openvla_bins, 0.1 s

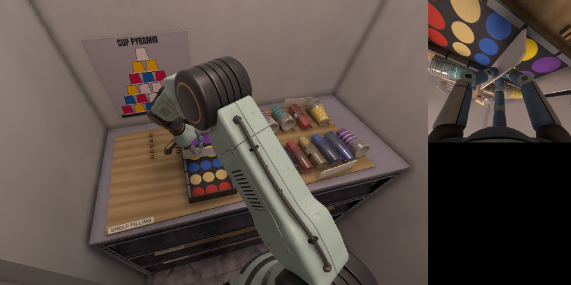R -70 26 822, 40 50 77, -24 -75 61, 0, tips 0 -11 146, 5 2 146, -6 3 145. Base. Camera 737, 0 -66 -75

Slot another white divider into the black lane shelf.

128 129 130 129 129 127 36 128 128 128 128 128 128 128 128 128 128 128 128
